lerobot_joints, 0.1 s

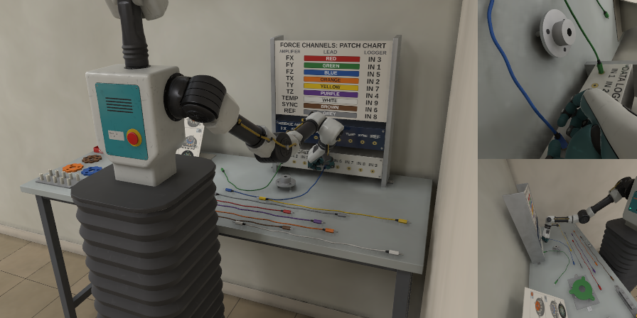R joints 44 16 51 38 -73 -115, 642 -348 57, 53 -28 -80, 5 95 -29, 10, tips 18 29 106, 18 65 108, 7 43 75, -10 41 65, -21 39 59. Torso joints 439. Base. Camera -927 -733 736, 84 41 -36, 42 -91 -5
{"j1.pos": 44.4, "j2.pos": 16.3, "j3.pos": 51.3, "j4.pos": 38.1, "j5.pos": -73.4, "j6.pos": -115.0, "grip.pos": 11, "thumb_x.pos": 17.9, "thumb_y.pos": 29.0, "thumb_z.pos": 106.0, "index_x.pos": 17.6, "index_y.pos": 64.9, "index_z.pos": 108.0, "middle_x.pos": 6.7, "middle_y.pos": 43.3, "middle_z.pos": 74.6, "ring_x.pos": -10.0, "ring_y.pos": 40.5, "ring_z.pos": 64.8, "little_x.pos": -21.2, "little_y.pos": 38.7, "little_z.pos": 58.7, "t1.pos": 439.2, "forward.pos": 0.0, "left.pos": 0.0, "turn_left.pos": 0.0}

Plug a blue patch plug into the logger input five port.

{"j1.pos": 42.9, "j2.pos": 16.8, "j3.pos": 55.5, "j4.pos": 38.0, "j5.pos": -75.7, "j6.pos": -113.0, "grip.pos": 11, "thumb_x.pos": 17.9, "thumb_y.pos": 29.1, "thumb_z.pos": 106.3, "index_x.pos": 17.6, "index_y.pos": 64.8, "index_z.pos": 108.0, "middle_x.pos": 6.6, "middle_y.pos": 43.4, "middle_z.pos": 74.8, "ring_x.pos": -10.0, "ring_y.pos": 40.5, "ring_z.pos": 66.3, "little_x.pos": -21.2, "little_y.pos": 38.7, "little_z.pos": 61.8, "t1.pos": 439.2, "forward.pos": 0.2, "left.pos": 0.0, "turn_left.pos": 0.0}
